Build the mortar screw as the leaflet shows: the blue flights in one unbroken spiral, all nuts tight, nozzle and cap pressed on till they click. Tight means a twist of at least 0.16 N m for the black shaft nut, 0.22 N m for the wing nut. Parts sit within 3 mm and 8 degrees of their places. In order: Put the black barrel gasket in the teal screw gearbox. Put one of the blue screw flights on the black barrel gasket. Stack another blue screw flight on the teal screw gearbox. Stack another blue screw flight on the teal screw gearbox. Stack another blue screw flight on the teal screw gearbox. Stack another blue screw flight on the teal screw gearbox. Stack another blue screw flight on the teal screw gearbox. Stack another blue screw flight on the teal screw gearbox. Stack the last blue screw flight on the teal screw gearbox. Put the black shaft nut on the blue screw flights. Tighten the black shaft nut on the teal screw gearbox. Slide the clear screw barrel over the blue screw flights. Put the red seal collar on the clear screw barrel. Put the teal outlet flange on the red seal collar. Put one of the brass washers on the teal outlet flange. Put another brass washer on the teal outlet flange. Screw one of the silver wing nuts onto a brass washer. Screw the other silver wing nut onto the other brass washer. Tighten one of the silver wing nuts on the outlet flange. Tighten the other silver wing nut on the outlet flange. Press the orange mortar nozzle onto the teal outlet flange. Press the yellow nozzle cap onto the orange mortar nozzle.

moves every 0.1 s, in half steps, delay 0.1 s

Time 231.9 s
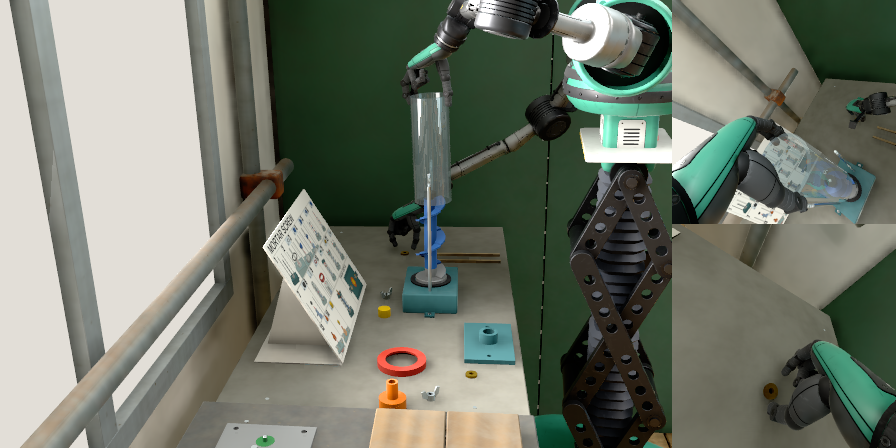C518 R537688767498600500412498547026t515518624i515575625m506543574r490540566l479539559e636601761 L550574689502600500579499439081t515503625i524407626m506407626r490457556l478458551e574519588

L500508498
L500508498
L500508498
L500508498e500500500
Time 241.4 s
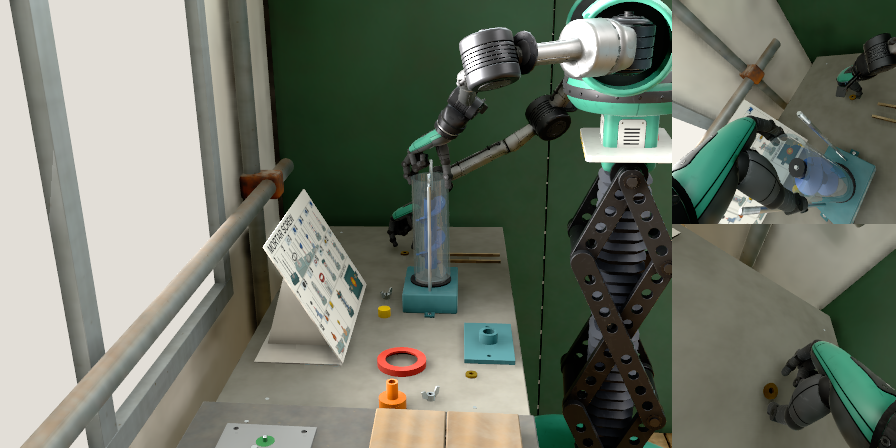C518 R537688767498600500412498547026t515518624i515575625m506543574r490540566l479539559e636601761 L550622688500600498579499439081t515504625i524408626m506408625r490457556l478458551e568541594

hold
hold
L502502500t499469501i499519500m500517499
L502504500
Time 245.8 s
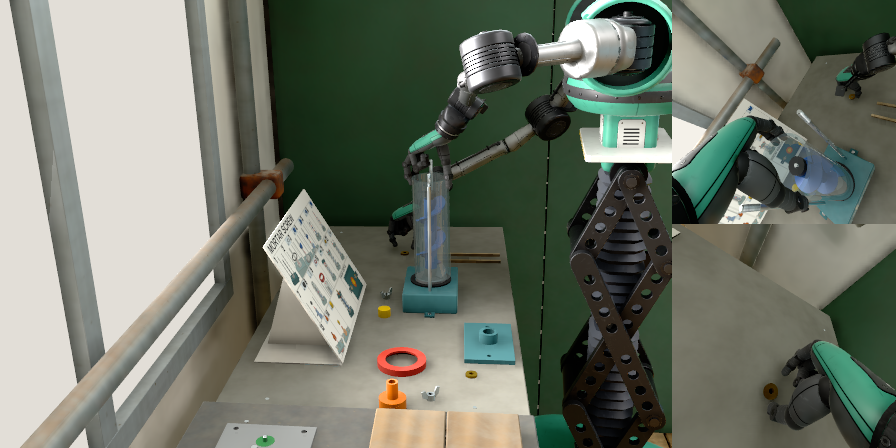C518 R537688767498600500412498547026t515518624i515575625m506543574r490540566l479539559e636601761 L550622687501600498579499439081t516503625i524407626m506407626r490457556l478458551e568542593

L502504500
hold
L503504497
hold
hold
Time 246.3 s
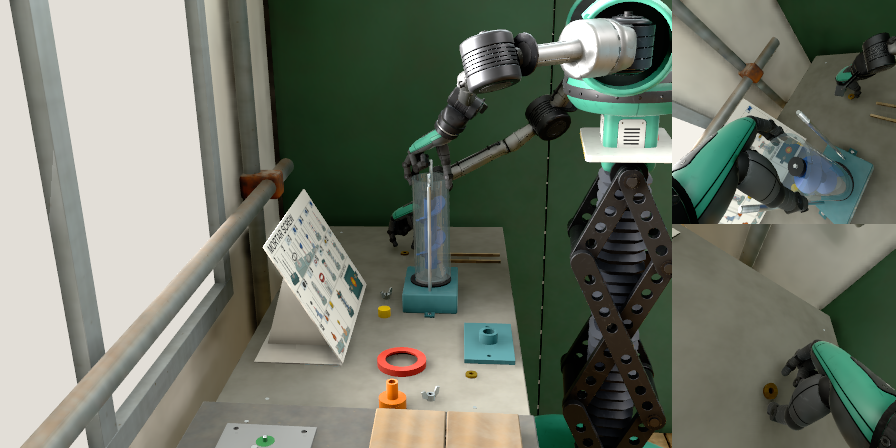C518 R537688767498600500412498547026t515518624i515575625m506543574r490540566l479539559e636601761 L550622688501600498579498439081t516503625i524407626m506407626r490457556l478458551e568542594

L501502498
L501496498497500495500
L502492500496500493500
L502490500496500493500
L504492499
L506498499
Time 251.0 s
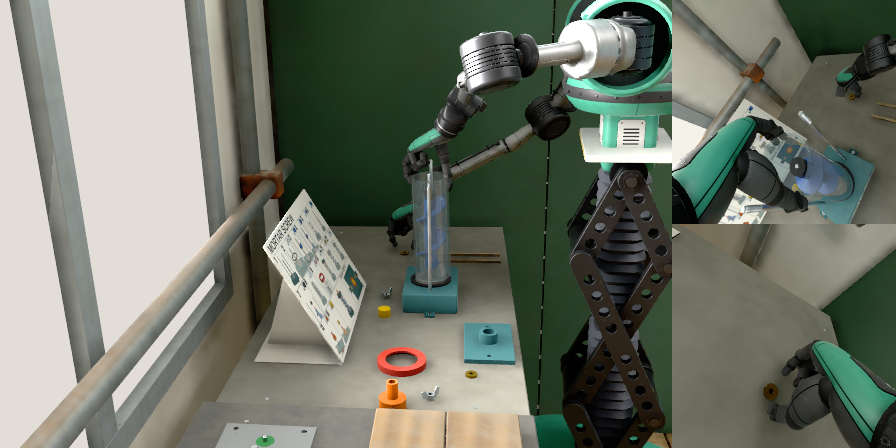C518 R537688767498600500412498547026t515518624i515575625m506543574r490540566l479539559e636601761 L550621688501600498580498439081t515503625i524407626m506407626r490457556l478458551e568542593

L500496500500500500500
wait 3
L500498500
L500500502500500502500
L500502500
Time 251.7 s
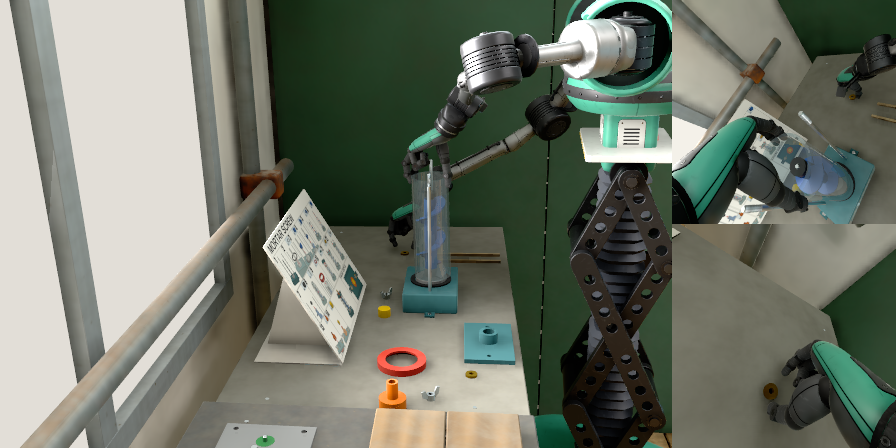C518 R537688767498600500412498547026t515518624i515575625m506543574r490540566l479539559e636601761 L550621688501600498580498439081t515503625i524407626m506407626r490457556l478458551e568542593

L502504500
L502506500
L502508501
L502508501
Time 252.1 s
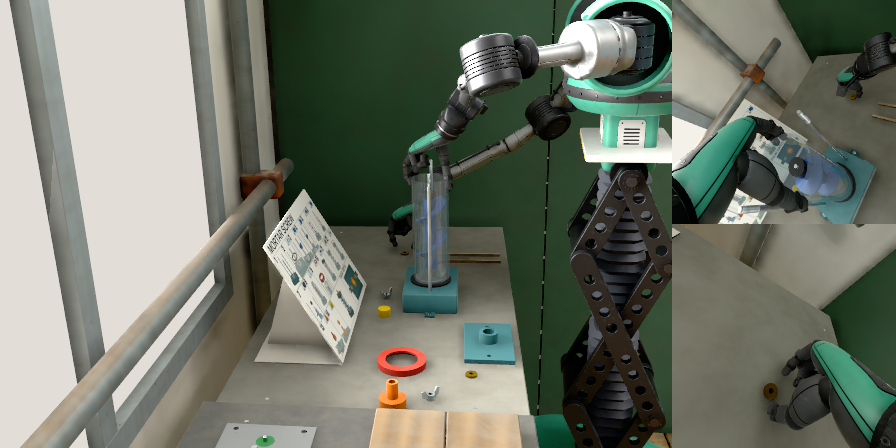C518 R537688767498600500412498547026t515518624i515575625m506543574r490540566l479539559e636601761 L550623688500600499580499439081t515503625i524407626m506407626r490457556l478458551e568544593

L502508501500500500500
L500504500
L502496500
L500496498
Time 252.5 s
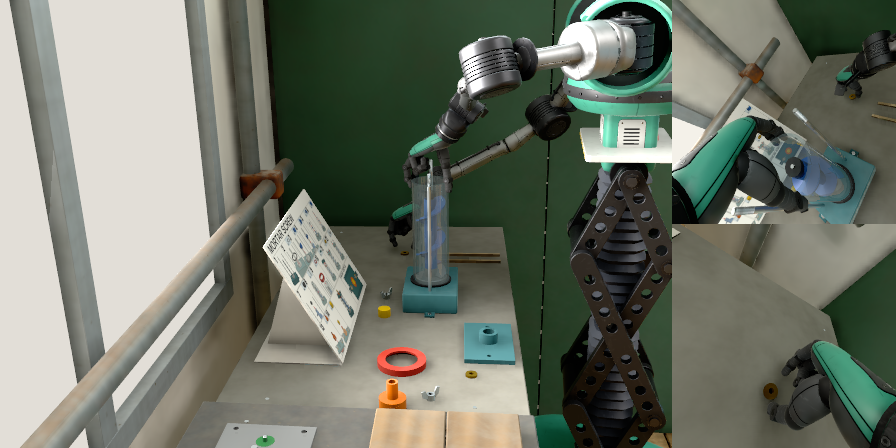C518 R537688767498600500412498547026t515518624i515575625m506543574r490540566l479539559e636601761 L550624688500600499579500439081t515503625i524408626m506407626r490457556l478458551e568544594

hold
L500498500
hold
hold
Lt500471501i498520500m500517498
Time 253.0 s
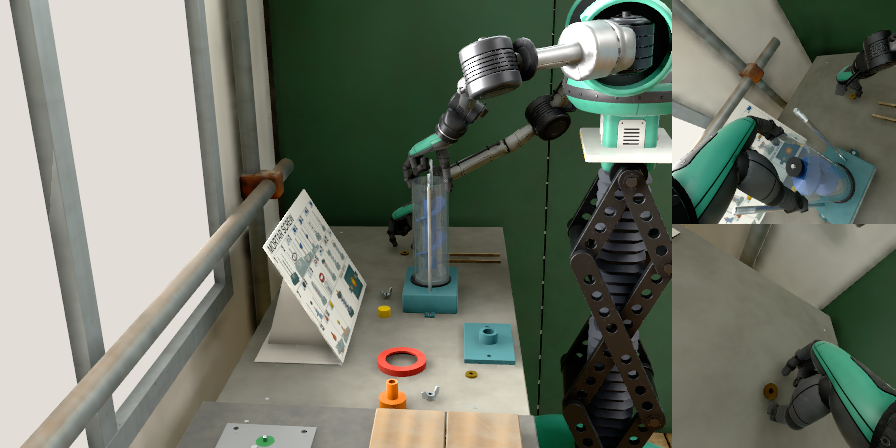C518 R537688767498600500412498547026t515518624i515575625m506543574r490540566l479539559e636601761 L550624688500600499580500439081t515503625i524407626m506407626r490457556l478458551e568544594

L500500500t500486502i499510501m500508500
L500502500500500500500t500501500i500499500m500500501
Lm500499500
L500500498t500501500i500498500m500498500
L500498498t500501500i500498500m500498499
L500494500t500501500i500497500m500497500
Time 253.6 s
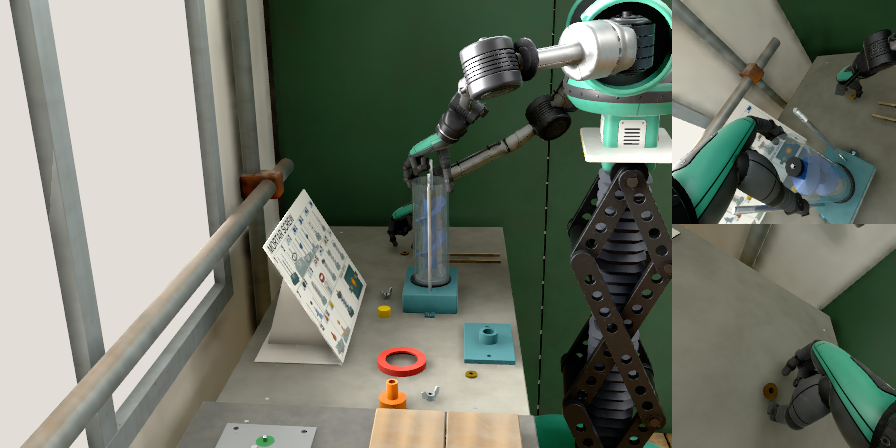C518 R537688767498600500412498547026t515518624i515575625m506543574r490540566l479539559e636601761 L550624688500600499580500439087t515507624i524405626m506405626r490457556l478458551e568545594

L500480500t500504499i500494500m500490500r500501502l500501501
L502464500t500505499m500491500r500502506l501502505
L507448496t500504499i500494499r500501504l500502504
L514438491m500498499r500501507l501502504
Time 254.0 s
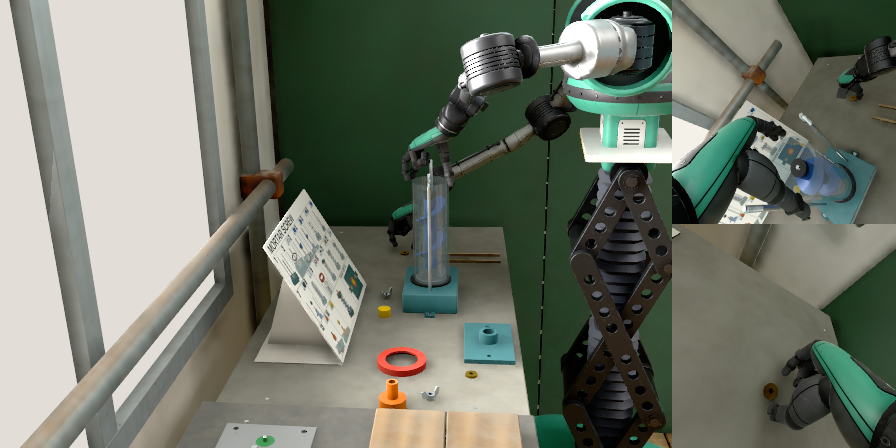C518 R537688767498600500412498547026t515518624i515575625m506543574r490540566l479539559e636601761 L550619688500600499580500439096t516512623i524398626m506396626r490459559l479460554e569543593

L519446485t500499500l500501504
L521462485r500501505e510476483
L514482491l500500503
hold
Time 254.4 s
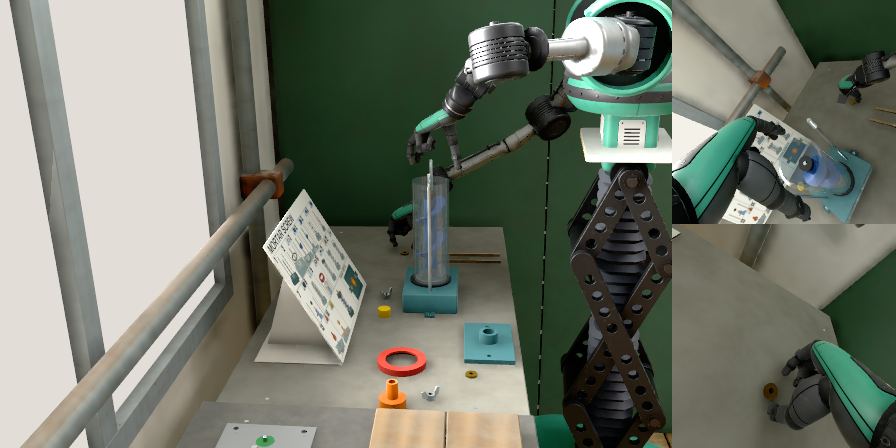C518 R537688767498600500412498547026t515518624i515575625m506543574r490540566l479539559e636601761 L554609685499600499580500439096t516511623i524396625m506395625r490460565l478461559e571537588

hold
hold
L500498500
hold
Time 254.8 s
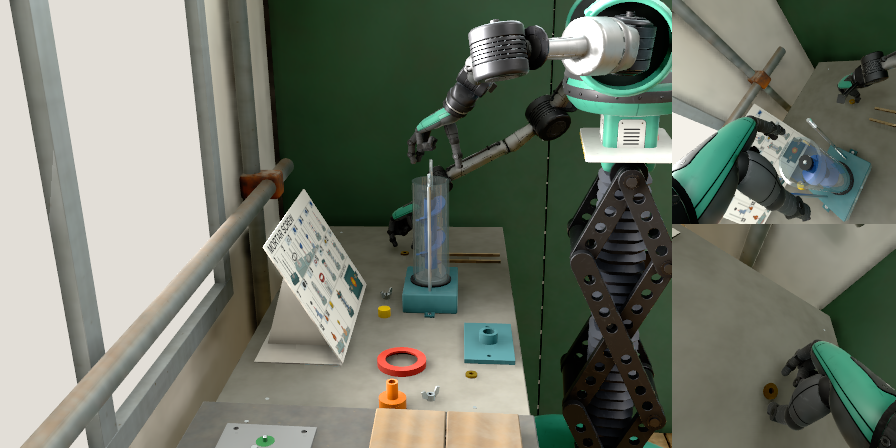C518 R537688767498600500412498547026t515518624i515575625m506543574r490540566l479539559e636601761 L554609685500600499580500439096t516511623i524396625m506395625r490460566l478461559e571537588

Li498499500m500507500
Lt500501500i496499499m499533494
Li493499499m499555473
Li493498499m500551457
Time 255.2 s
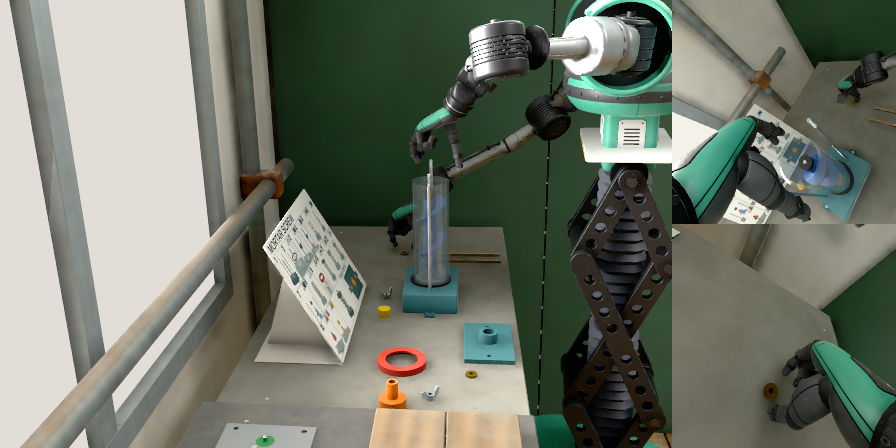C518 R537688767498600500412498547026t515518624i515575625m506543574r490540566l479539559e636601761 L554609685500600499580500439090t515512623i521397625m505416623r490460566l478461559e571537588

Lm502528460
Lm501509477
hold
Lm500500495
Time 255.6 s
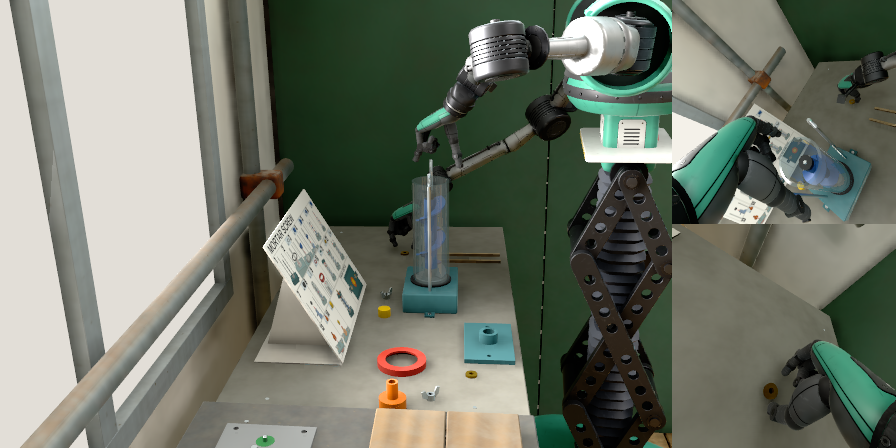C518 R537688767498600500412498547026t515518624i515575625m506543574r490540566l479539559e636601761 L554609685500600499580500439071t516512623i515395624m506456579r490460566l478461559e571537588

L498498499500502500500t500498501i500502501
L484484493502508500500t500492501i500508501
L467470483504514499500t500489501i500511501m500500499
L446456463501516498500t500487501i500512501
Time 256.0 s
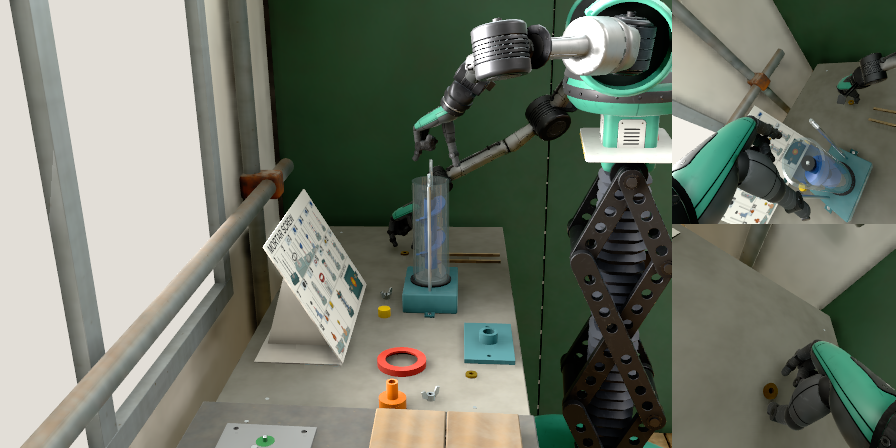C518 R537688767498600500412498547026t515518624i515575625m506543574r490540566l479539559e636601761 L552607684500600500577500437065t516509624i515401626m506456575r490460566l478461559e571537587

L436458443500514498500i500507499
L434490419495500503500i500508499
L446534402489482507500t499497498i499510499e536510453
L462570400487470507500t500492499i500512500e527522467
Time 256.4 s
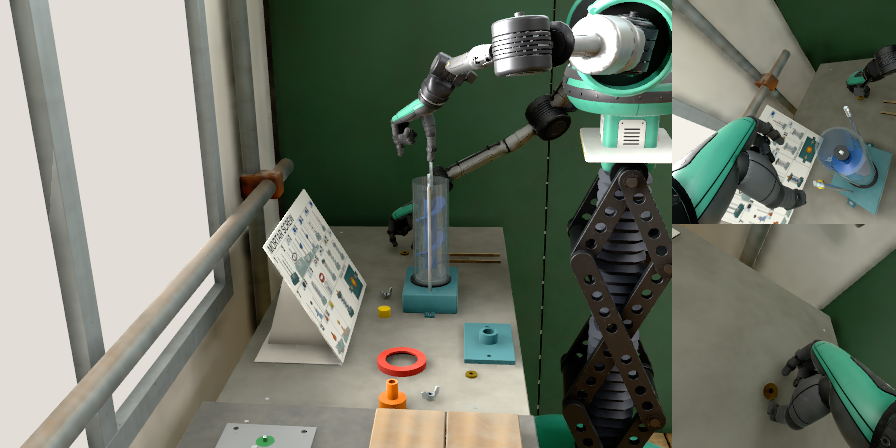C518 R537688767498600500412498547026t515518624i515575625m506543574r490540566l479539559e636601761 L539603671499600498574499433047t516497625i515413625m506456574r490460566l478461559e578534577

L474588407487468507500t500490499i500513500e520530473
L482602412489474505500t500489500i500511500e520538479
L483606416493480504500t500489500i500505500e518534481
L481608418497488503500t500490500i500504500
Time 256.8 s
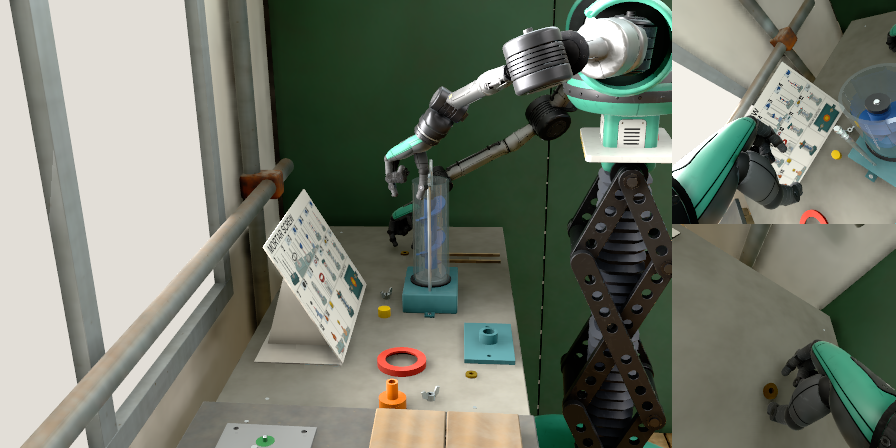C518 R537688767498600500412498547026t515518624i515575625m506543574r490540566l479539559e636601761 L534621652497599489586497449029t515486624i515427625m506456574r490460566l478461559e583540570

L480608421t500495500i501508499m500500499
L478610421502502500500t500501500i500502500m500501500
L476610423504508499500t500498500m500500501
L472610424506514499500t501489498i501508498m500500499r500500499l500500499
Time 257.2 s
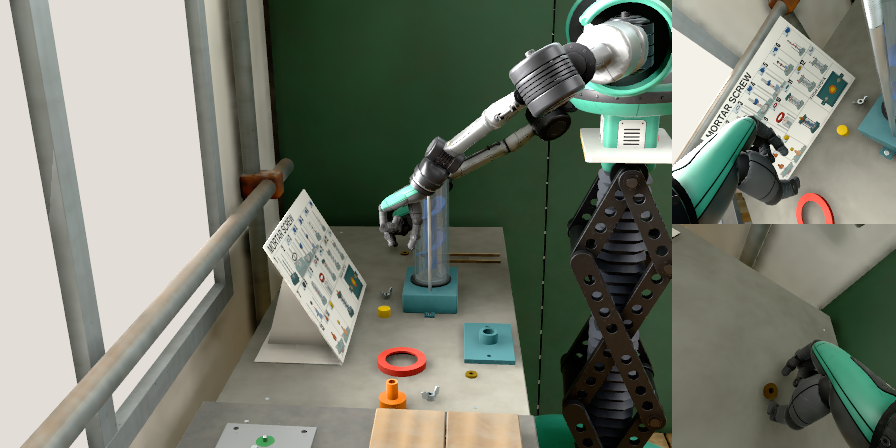C518 R537688767498600500412498547026t515518624i515575625m506543574r490540566l479539559e636601761 L529647633497599489587497451021t515480624i515431625m506457574r490460566l478461559e587549567

L473612426507518496500t500498500i500499500m500499500r499500500l501500500
L472612431509520496500t500497500i500503500
L471608435512522497500t499504501i499494501m500500501r500500501l500500501
L475596446510520498500
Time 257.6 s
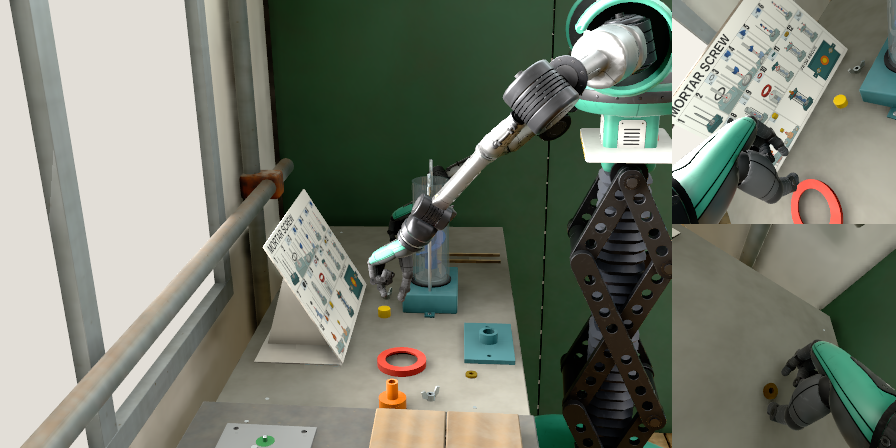C518 R537688767498600500412498547026t515518624i515575625m506543574r490540566l479539559e636601761 L523670619499600495579498439015t515475624i516433625m506456574r490460566l479461559e584557573

L480582459508516498500
L487562478506510499500
L493544489502506500500
L495520497
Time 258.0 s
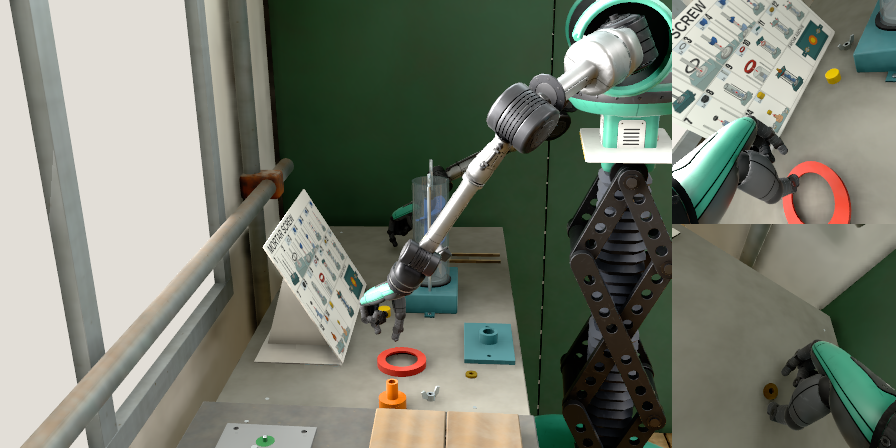C518 R537688767498600500412498547026t515518624i515575625m506543574r490540566l479539559e636601761 L520683613501600499574499433019t515477624i515430625m506456574r490460566l478461560e580565580

L498506499
hold
L500500500500500500500
hold
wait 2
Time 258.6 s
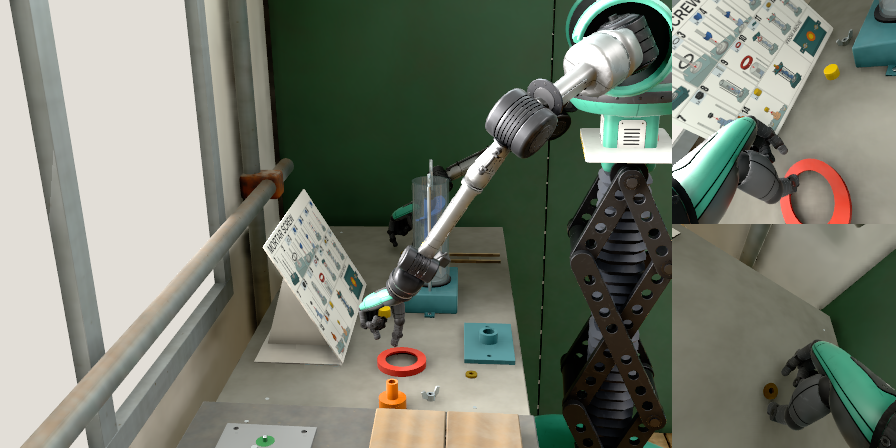C518 R537688767498600500412498547026t515518624i515575625m506543574r490540566l479539559e636601761 L520685613501600499573499432019t515477624i515430625m506456574r490460566l478461560e580567582

hold
hold
L498500500
hold
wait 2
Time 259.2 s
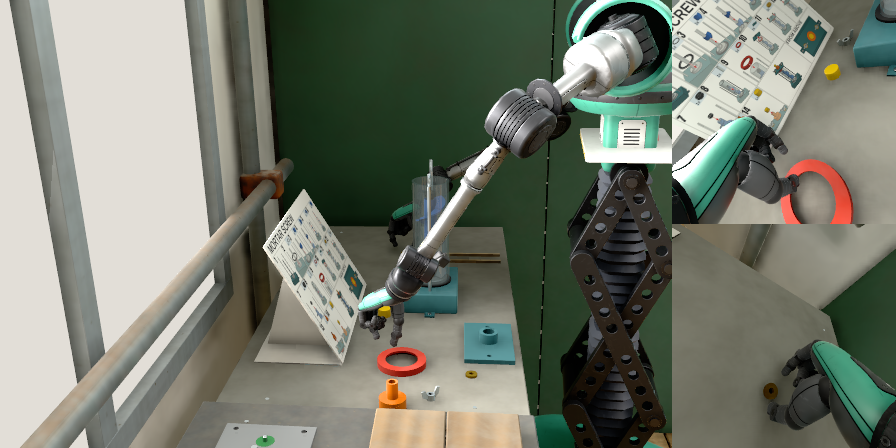C518 R537688767498600500412498547026t515518624i515575625m506543574r490540566l479539559e636601761 L519685613501600499573499432019t515477624i515430625m506456574r490460566l478461560e580567583

L502506500
L502514500
L502528501
L500538500
L500536502
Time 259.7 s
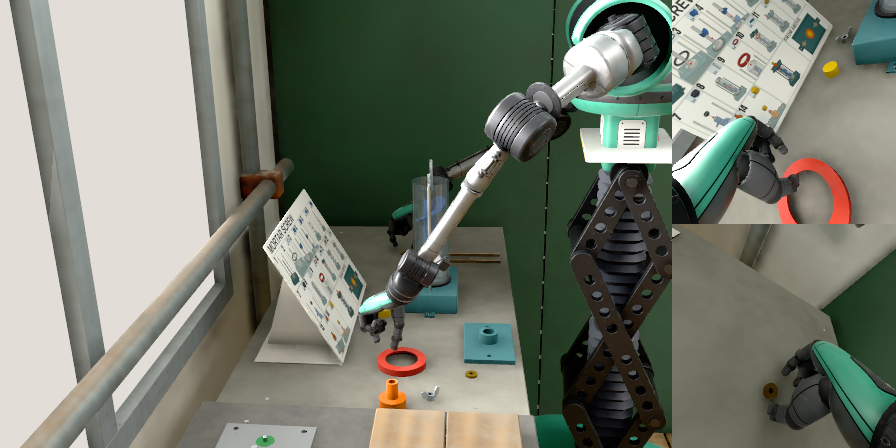C518 R537688767498600500412498547026t515518624i515575625m506543574r490540566l479539559e636601761 L520688613501600499573499432019t515477624i515430625m506456574r490460566l478461560e580570584

L500524500
L500510500
hold
hold
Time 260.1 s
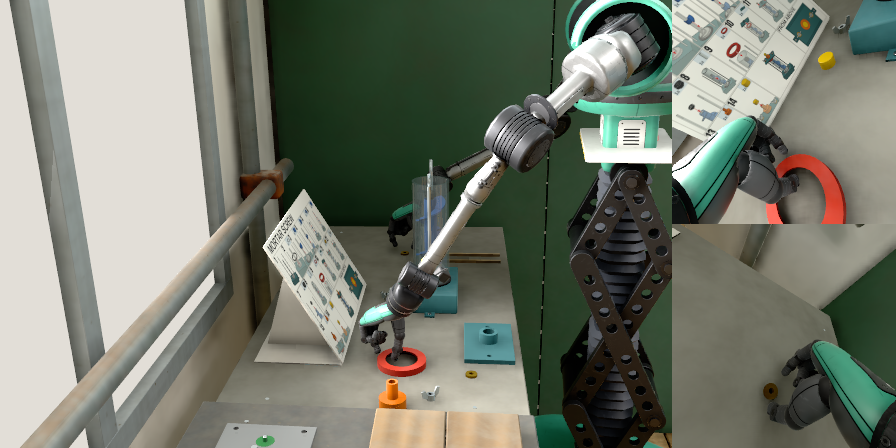C518 R537688767498600500412498547026t515518624i515575625m506543574r490540566l479539559e636601761 L520694613501600499573499432019t515477624i515430625m506456574r490460566l478461560e581576589

L500500500t500497500i500502500
Lt500494500i500504500
hold
Lt500495500i500504500
Lt500496500i500504500
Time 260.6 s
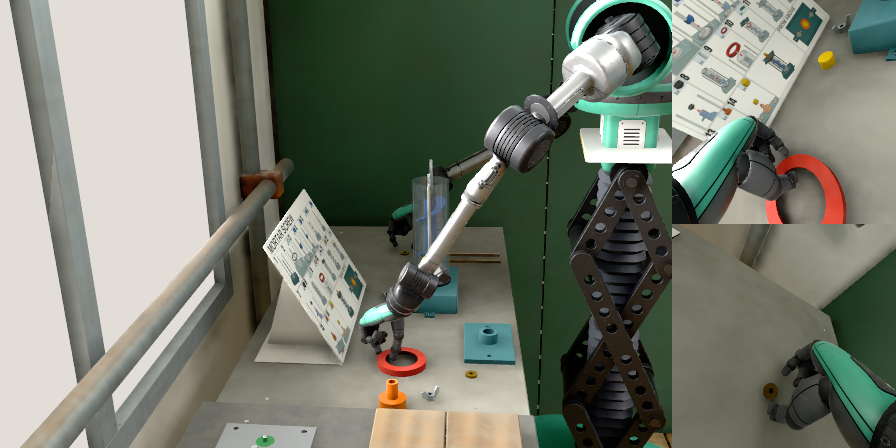C518 R537688767498600500412498547026t515518624i515575625m506543574r490540566l479539559e636601761 L520694613501600499573499432012t515472624i515433625m506457574r490460566l478461560e581576589

Lt500496500i500504500
Lt500496500i500504500
Lt500496500i500504500
Lt500501500i500504500
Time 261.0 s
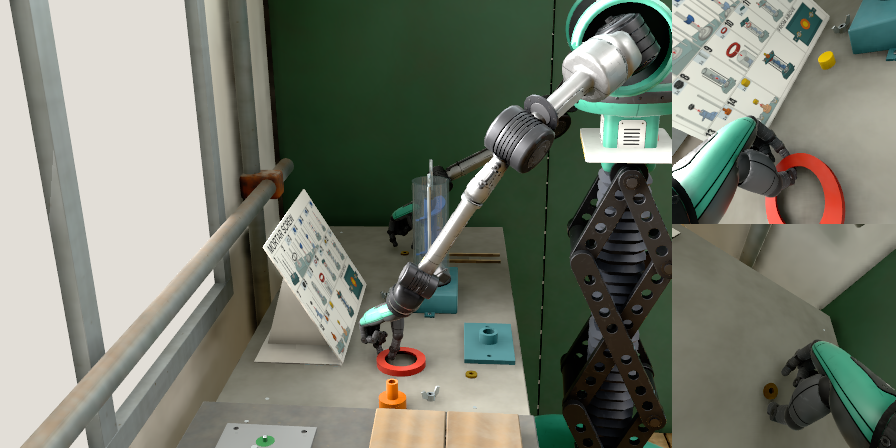C518 R537688767498600500412498547026t515518624i515575625m506543574r490540566l479539559e636601761 L520694613501600499573499432005t515467625i516438626m506457574r490460566l478461560e581576589

Lt500501500
Lt500495499i500504499m500500499r500500499l501500499
Lt501490497i501507497m500500497r500500497l501499498
Lt501487496i502510496l501500497
Lm500500497r500500497l501500497
Li502511497m500500497r500500497l501500497
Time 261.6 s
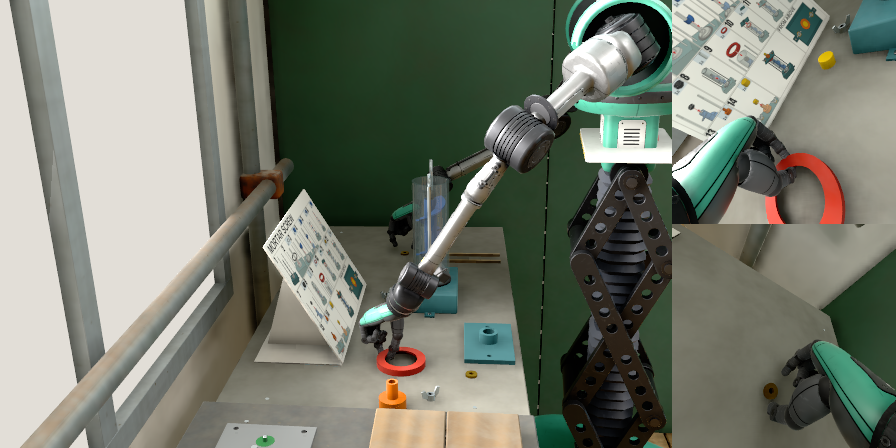C518 R537688767498600500412498547026t515518624i515575625m506543574r490540566l479539559e636601761 L520694613501600499573499432003t515466624i516440625m506456572r490460564l479461557e581576589

Lm500500497r500500497
Lm500500497r500500497l500500498
L500496500m500500497r500500497l500500498
L500478500
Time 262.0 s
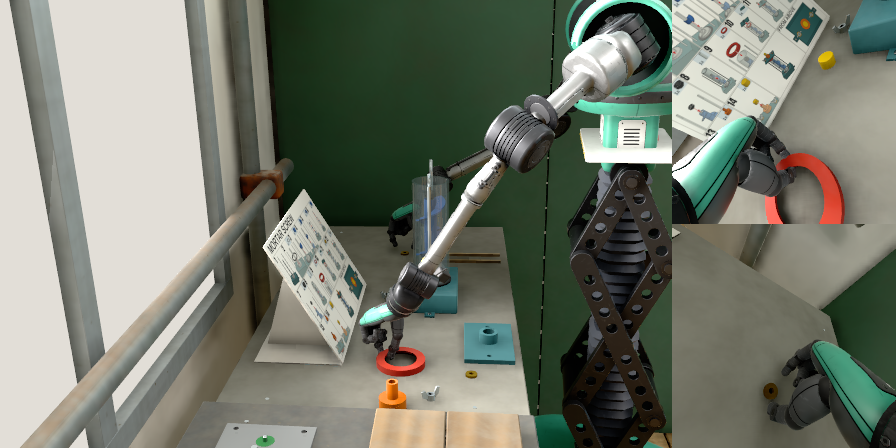C518 R537688767498600500412498547026t515518624i515575625m506543574r490540566l479539559e636601761 L520694613501600499573499432003t515466624i516440625m506456568r490460560l479461554e581576589

L499454504m500500497r500499497l500499498
L500424516
L501402533500498500500m500500497
L503386547502496500500
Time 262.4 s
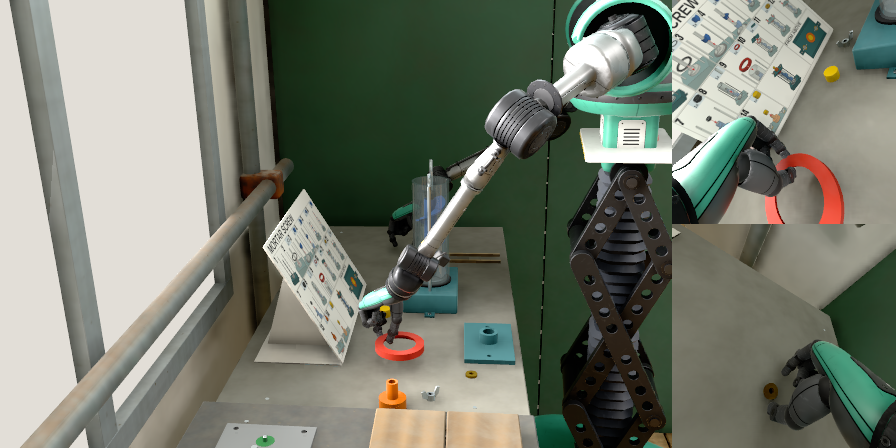C518 R537688767498600500412498547026t515518624i515575625m506543574r490540566l479539559e636601761 L519680616500600499574499432003t515466624i516440625m506456565r490459557l479460552e580563580

L504382554501496498500m500499498r499499499l500499499
L504394552500496498500
L503412547
L502420545500498498500r500498499l500499499
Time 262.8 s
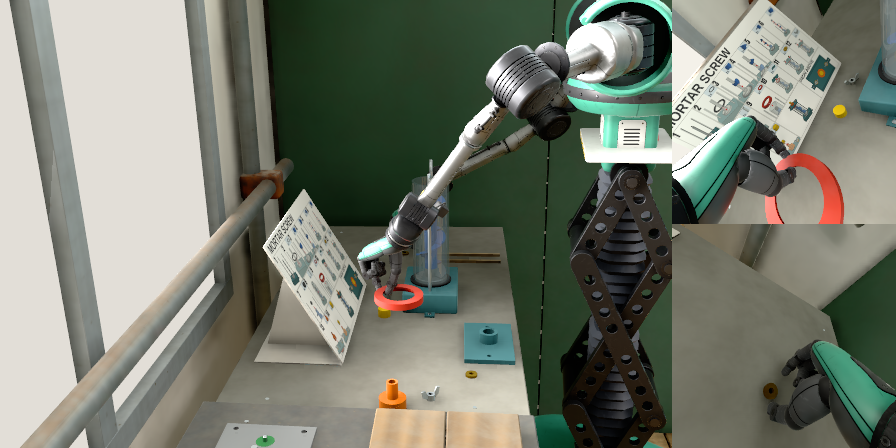C518 R537688767498600500412498547026t515518624i515575625m506543574r490540566l479539559e636601761 L520660626500600500576500435003t515466624i516440625m506455563r490459557l478459551e579549576

L502408553500496498500
L504392561e513446487
L508384570500496498500e523464476
L511382573e523480476
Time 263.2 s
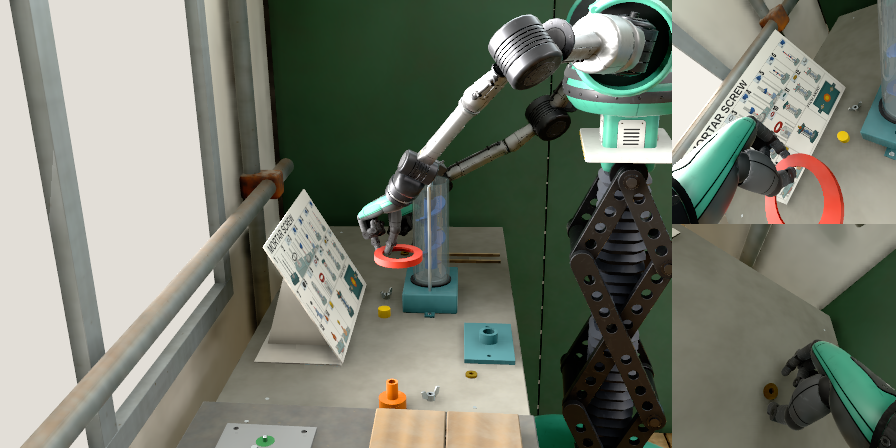C518 R537688767498600500412499547026t515518624i515575625m506543574r490540566l479539559e636601761 L521641637500600500577499437003t515466624i516440625m506455563r490457556l478458551e579536575

L511384575e515498484
L514386577500498500500e511508487
L520392579e497504503
Re500502500 L530402585500502498500e486486518
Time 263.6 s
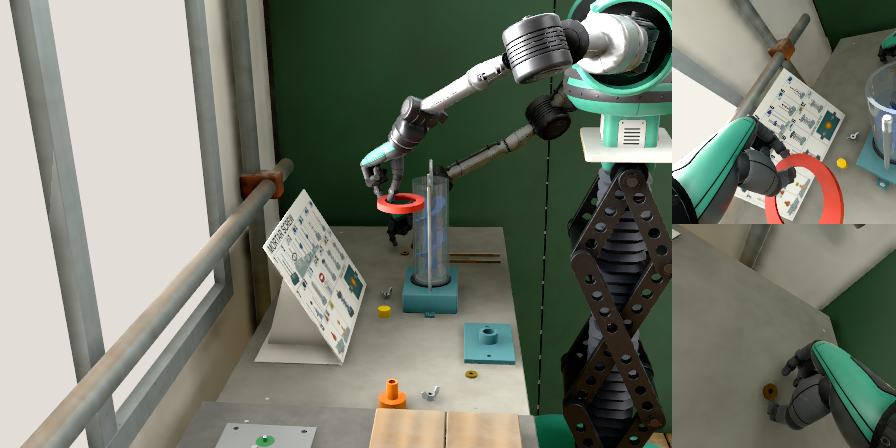C518 R537689767498600500412499547026t515518624i515575625m506543574r490540566l479539559e636602761 L524615655501600499578499438004t515466624i516440625m506455563r490457556l478458550e583535571

L544418594502508500500e473472535
L564456600500512500500e468480540
L572482607500510500500e459486555
L566500608e451494571
